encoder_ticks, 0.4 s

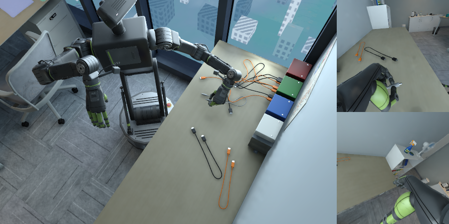R joints 123 19 -77 80 -96 101 -121, 503 -51 524, 0 0 -100, 100 0 0, 96, tips 15 -12 123, 21 106 124, 4 106 125, -13 107 122, -28 104 102. L joints -19 37 45 95 87 -97 -32, 274 448 70, -18 -48 -86, -94 33 2, 0, tips 18 -34 106, 19 -55 109, 6 -45 63, -11 -43 56, -22 -42 51. Torso joints 474. Base. Camera 1040 239 1526, -45 -3 -89, 10 99 -8
3442,2268,1172,2955,953,3192,675,96,15,-12,123,21,106,124,4,106,125,-13,107,122,-28,104,102,1837,2473,2563,3123,3036,944,1685,0,18,-34,106,19,-55,109,6,-45,63,-11,-43,56,-22,-42,51,474,0,0,2048

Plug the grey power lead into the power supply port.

3445,2264,1173,2957,954,3195,680,96,15,-12,123,21,106,124,4,106,125,-13,107,122,-28,104,102,1835,2473,2567,3119,3038,943,1679,0,18,-39,104,20,-49,105,6,-45,63,-11,-43,56,-22,-41,51,474,83,-60,2049
